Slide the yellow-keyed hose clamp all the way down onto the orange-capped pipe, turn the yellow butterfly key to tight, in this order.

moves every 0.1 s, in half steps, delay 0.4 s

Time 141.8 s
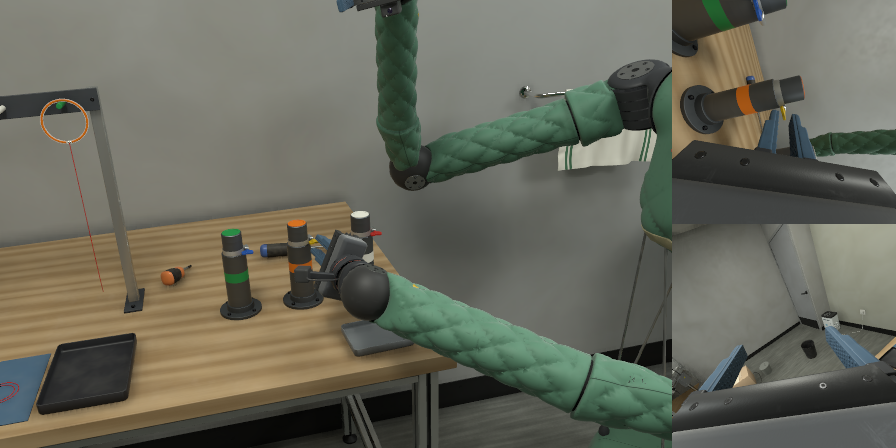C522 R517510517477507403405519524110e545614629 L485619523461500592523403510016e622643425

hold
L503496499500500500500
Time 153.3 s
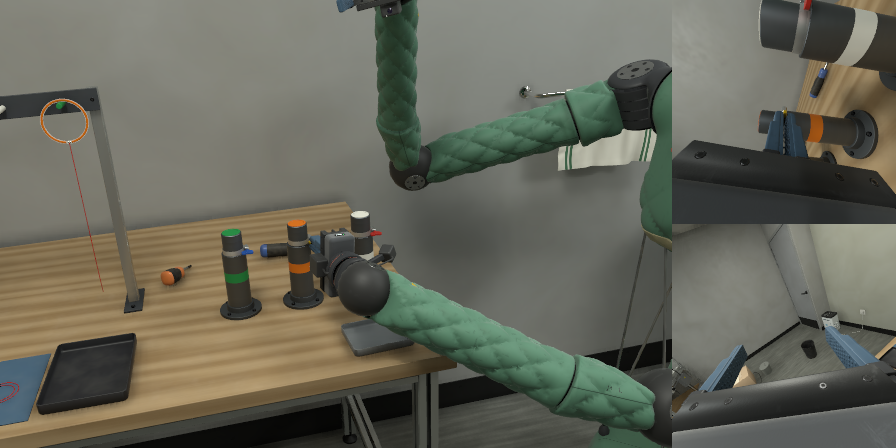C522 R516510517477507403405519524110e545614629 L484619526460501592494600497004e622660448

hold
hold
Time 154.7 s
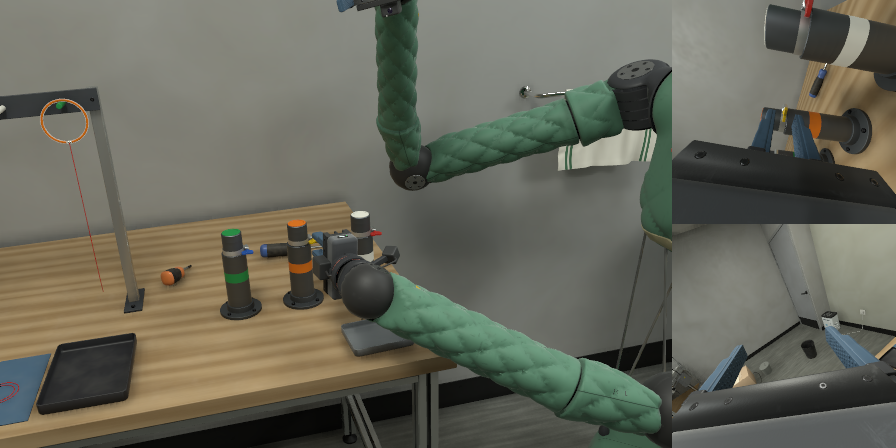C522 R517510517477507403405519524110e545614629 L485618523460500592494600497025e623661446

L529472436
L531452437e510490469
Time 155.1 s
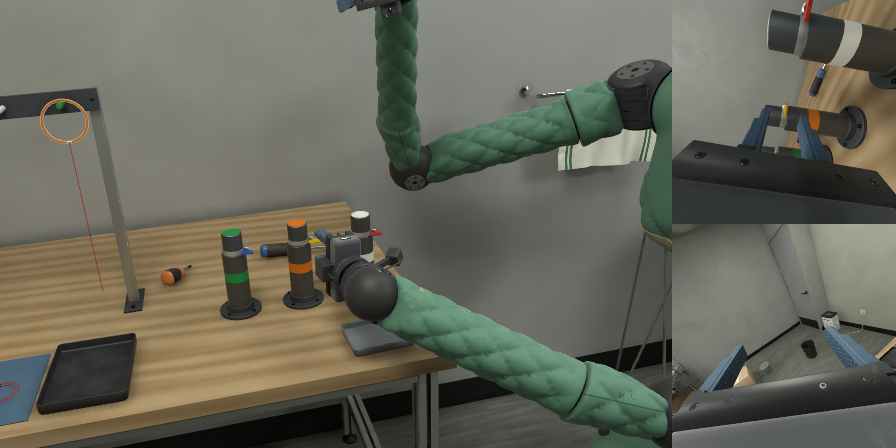C522 R517510517477507403405519524110e544614629 L487617518460500592494600497060e626661442

L512466475
L507484490
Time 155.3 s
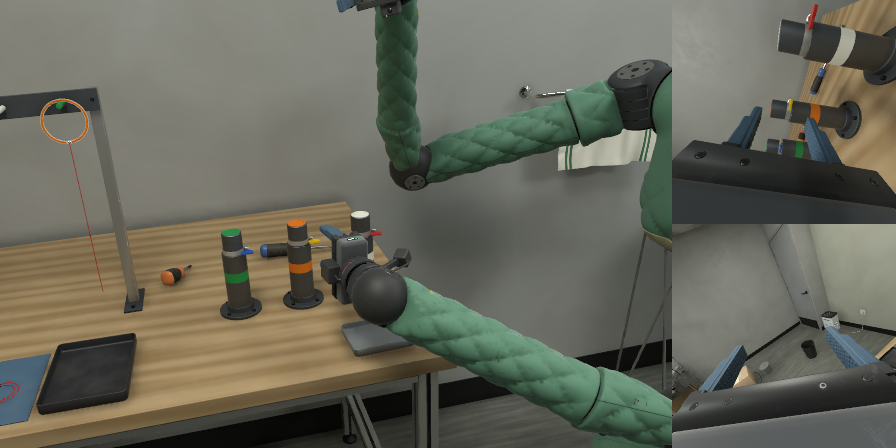C522 R517510517477507403405519524110e545614629 L491613510460500592494600497060e628661438

hold
R503496499
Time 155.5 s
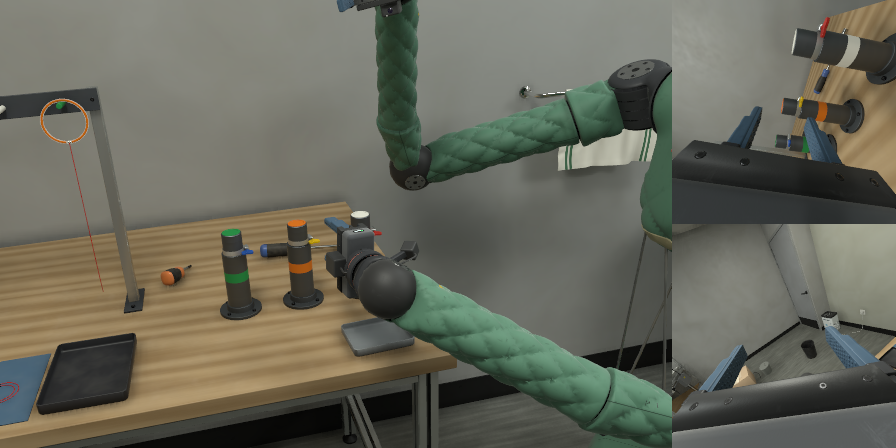C522 R517510517477507403405519524110e545614629 L492607506460500591494600497060e628659434

hold
hold
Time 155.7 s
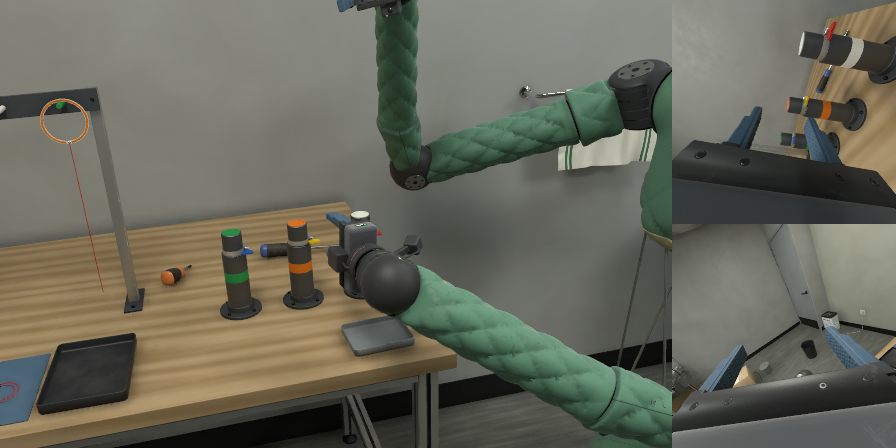C522 R517510517477507403405519524110e545614629 L493606505460500592494600497060e628658434

hold
hold
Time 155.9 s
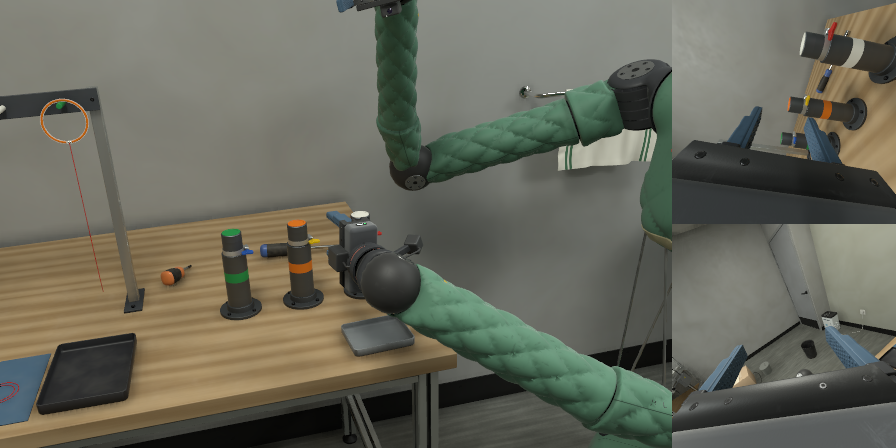C522 R516510517477507403405519524110e545614629 L493606505460500592494600497060e628658434

hold
hold
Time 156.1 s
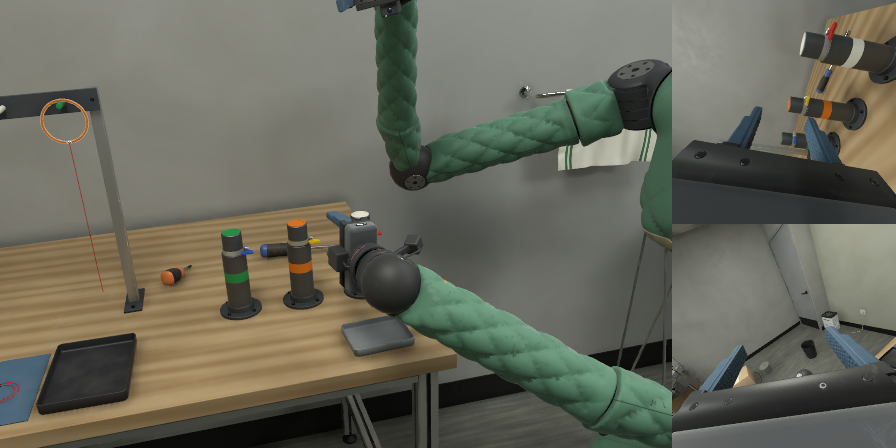C522 R516510517477507403405519524110e545614629 L493606505460500592494600497060e628658434

hold
hold
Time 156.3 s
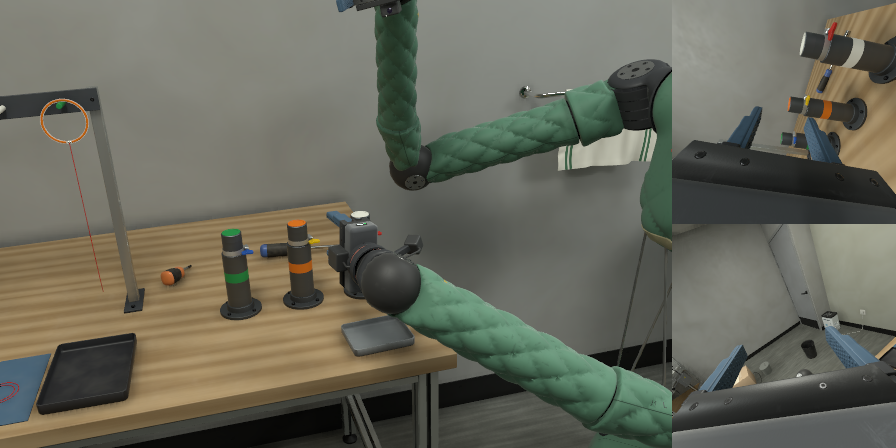C522 R516510517477507403405519524110e545614629 L493606505460500592494600497060e628658434

hold
hold
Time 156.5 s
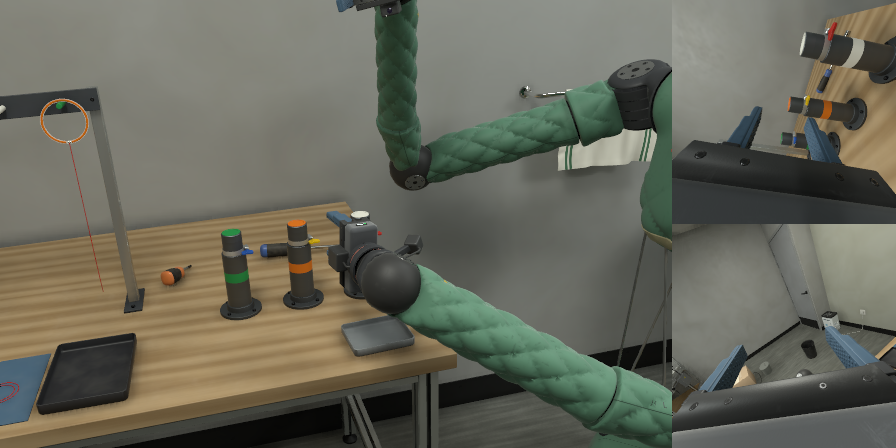C522 R516510517477507403405519524110e545614629 L493606505460500592494600497060e628658434

done
